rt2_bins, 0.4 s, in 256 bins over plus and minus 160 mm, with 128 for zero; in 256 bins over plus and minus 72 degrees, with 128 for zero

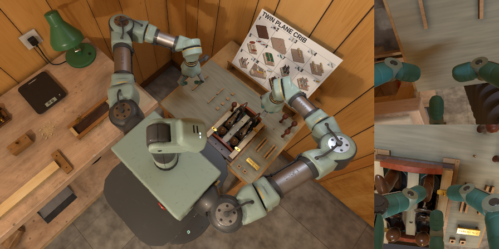R 542 -82 174, 10 4 -99, -39 -92 -8, 29, tips 0 -22 147, 20 11 147, -19 11 146. L 427 287 150, 0 0 -100, 34 -94 0, 40, tips 0 28 133, 24 -14 132, -24 -14 133. Base. Camera -53 -159 1153, 28 27 -92, 70 -72 0

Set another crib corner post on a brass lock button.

0 139 92 125 126 131 194 203 128 128 128 128 128 128 128 128 128 128 128 128 128 128 128 183 128 128 128 128 128 128 128 128 128 128 128 128
